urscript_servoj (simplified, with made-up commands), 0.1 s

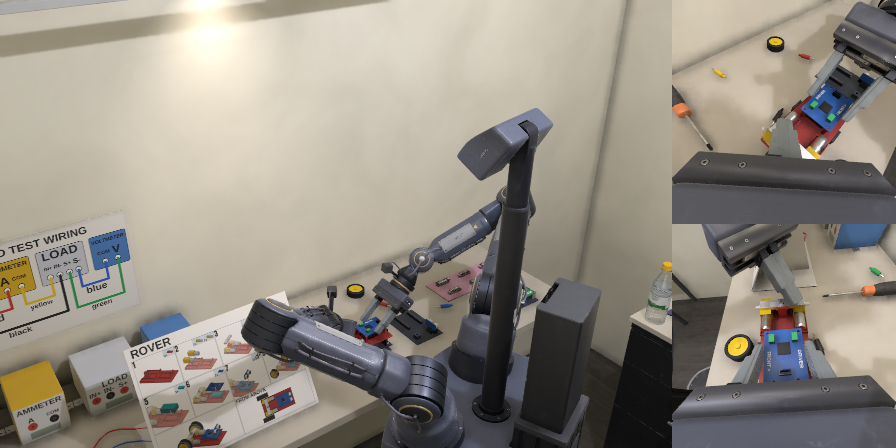R joints 72 52 66 131 136 -20 -52, 379 -132 99, 28 72 -64, 93 -36 0, 55. L joints 21 54 44 120 -114 8 -137, 429 -55 107, 25 -73 -64, -94 -33 0, 0. Torso joints 515. Base. Camera -422 1185 1232, 50 -72 -47, -83 -56 -1
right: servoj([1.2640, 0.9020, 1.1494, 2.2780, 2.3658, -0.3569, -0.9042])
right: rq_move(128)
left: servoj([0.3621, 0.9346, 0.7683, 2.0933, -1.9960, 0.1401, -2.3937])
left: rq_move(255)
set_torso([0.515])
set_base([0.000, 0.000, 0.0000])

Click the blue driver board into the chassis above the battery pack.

right: servoj([1.2679, 0.9000, 1.1546, 2.2787, 2.3688, -0.3633, -0.9029])
right: rq_move(150)
left: servoj([0.3424, 0.9399, 0.7417, 2.0873, -1.9829, 0.1499, -2.3963])
set_torso([0.514])
set_base([0.000, 0.000, 0.0002])
